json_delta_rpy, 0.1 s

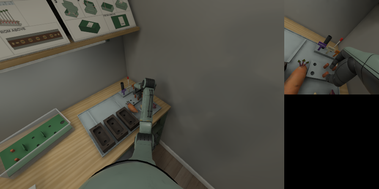R 738 -166 86, 6 1 -100, 99 14 7, 11, tips 20 35 148, 21 78 150, 8 52 89, -13 48 80. Base. Camera 108 -22 748, 68 -19 -71, -27 -96 0

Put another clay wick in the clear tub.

{"arm": {"position": {"x": 0.1, "y": 0.0, "z": -7.2}}}
